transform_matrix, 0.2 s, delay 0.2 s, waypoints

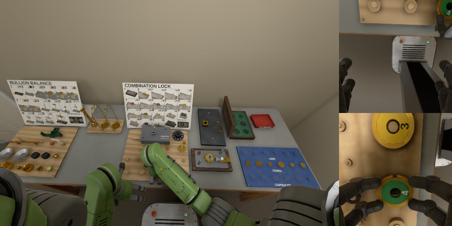R 307 71 15, 0 -1 -100, -100 1 0, 35, tips 18 -26 130, 18 25 131, -18 25 131, -18 -26 130. L 188 188 120, 0 0 -100, 0 -100 0, 126, tips 18 74 147, 18 -74 147, -18 -74 147, -18 74 147. Base. Camera 105 4 797, 61 1 -79, 2 -100 0
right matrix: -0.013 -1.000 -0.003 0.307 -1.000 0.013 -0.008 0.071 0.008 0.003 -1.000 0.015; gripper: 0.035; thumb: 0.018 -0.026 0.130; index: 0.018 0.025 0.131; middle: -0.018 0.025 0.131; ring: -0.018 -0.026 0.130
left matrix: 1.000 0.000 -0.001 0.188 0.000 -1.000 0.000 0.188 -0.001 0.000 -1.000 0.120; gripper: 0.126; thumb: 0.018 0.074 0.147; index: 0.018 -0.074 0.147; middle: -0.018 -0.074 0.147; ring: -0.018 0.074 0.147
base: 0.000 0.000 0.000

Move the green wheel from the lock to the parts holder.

right matrix: -0.013 -1.000 -0.002 0.307 -1.000 0.013 0.001 0.071 -0.001 0.002 -1.000 0.012; gripper: 0.020; thumb: 0.018 -0.024 0.130; index: 0.018 0.022 0.129; middle: -0.018 0.021 0.129; ring: -0.018 -0.021 0.129
left matrix: 1.000 0.000 -0.002 0.188 0.000 -1.000 0.001 0.188 -0.002 -0.001 -1.000 0.121
base: 0.001 0.000 0.000
